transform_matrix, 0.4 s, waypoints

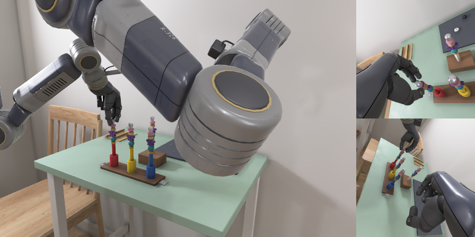R 359 -302 242, 6 16 -98, 34 92 17, 14, tips 17 27 106, 17 67 108, 6 44 74, -10 40 66, -21 39 59. L 378 16 169, 3 2 -100, -93 -37 -4, 19, tips 15 -30 125, 24 -64 125, 6 -64 125, -10 -41 65, -22 -40 58. Base. Camera -215 -558 391, 84 47 -26, 49 -87 2
right matrix: -0.938 0.341 0.064 0.359 0.347 0.924 0.161 -0.302 -0.004 0.173 -0.985 0.242; gripper: 0.014; thumb: 0.017 0.027 0.106; index: 0.017 0.067 0.108; middle: 0.006 0.044 0.074; ring: -0.010 0.040 0.066; little: -0.021 0.039 0.059
left matrix: 0.368 -0.929 0.035 0.378 -0.930 -0.368 0.017 0.016 -0.003 -0.039 -0.999 0.169; gripper: 0.019; thumb: 0.015 -0.030 0.125; index: 0.024 -0.064 0.125; middle: 0.006 -0.064 0.125; ring: -0.010 -0.041 0.065; little: -0.022 -0.040 0.058
base: 0.000 0.000 0.000

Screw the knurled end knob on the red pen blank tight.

right matrix: -0.938 0.341 0.064 0.359 0.347 0.924 0.160 -0.301 -0.005 0.172 -0.985 0.242; ring: -0.010 0.040 0.065; little: -0.021 0.039 0.060
left matrix: 0.369 -0.929 0.030 0.378 -0.929 -0.369 0.019 0.017 -0.006 -0.035 -0.999 0.169; gripper: 0.010; thumb: 0.015 -0.035 0.125; index: 0.024 -0.059 0.125; middle: 0.006 -0.060 0.125; little: -0.021 -0.039 0.060
